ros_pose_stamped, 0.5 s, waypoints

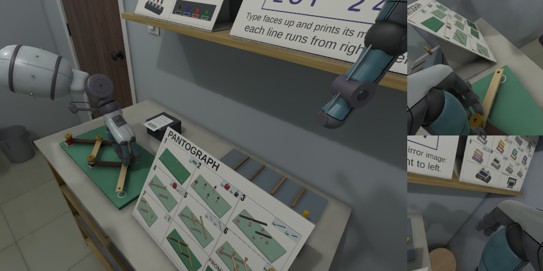R 590 -99 522, 0 -1 -100, 87 -50 0, 119, tips 21 -14 152, 30 130 154, 6 130 155. L 459 507 67, -2 1 -100, -32 95 2, 23, tips 21 -36 153, 34 -79 154, 8 -80 153. Base. Camera 334 -136 609, 48 66 -58, 83 -56 6
right_pose: {position: {x: 0.5904, y: -0.0987, z: 0.5216}, orientation: {x: 0.866, y: 0.500, z: -0.003, w: 0.002}}
right_gripper: {position: 0.1190}
right_thumb: {thumb_x: 0.0213, thumb_y: -0.0136, thumb_z: 0.1519}
right_index: {index_x: 0.0299, index_y: 0.1296, index_z: 0.1536}
right_middle: {middle_x: 0.0058, middle_y: 0.1303, middle_z: 0.1545}
left_pose: {position: {x: 0.4588, y: 0.5069, z: 0.0674}, orientation: {x: 0.164, y: -0.986, z: -0.007, w: 0.009}}
left_gripper: {position: 0.0233}
left_thumb: {thumb_x: 0.0211, thumb_y: -0.0361, thumb_z: 0.1528}
left_index: {index_x: 0.0339, index_y: -0.0794, index_z: 0.1539}
left_middle: {middle_x: 0.0080, middle_y: -0.0802, middle_z: 0.1533}
base: {forward: 0.0000, left: 0.0000, turn_left: 0.000}

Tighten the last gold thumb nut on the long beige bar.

right_pose: {position: {x: 0.5900, y: -0.0989, z: 0.5218}, orientation: {x: 0.867, y: 0.499, z: -0.002, w: 0.000}}
right_thumb: {thumb_x: 0.0212, thumb_y: -0.0135, thumb_z: 0.1519}
left_pose: {position: {x: 0.4575, y: 0.5064, z: 0.0690}, orientation: {x: 0.444, y: -0.896, z: -0.001, w: 0.002}}
left_gripper: {position: 0.0275}
left_thumb: {thumb_x: 0.0212, thumb_y: -0.0357, thumb_z: 0.1528}
left_index: {index_x: 0.0339, index_y: -0.0820, index_z: 0.1549}
left_middle: {middle_x: 0.0088, middle_y: -0.0815, middle_z: 0.1538}
base: {forward: 0.0000, left: -0.0001, turn_left: 0.000}
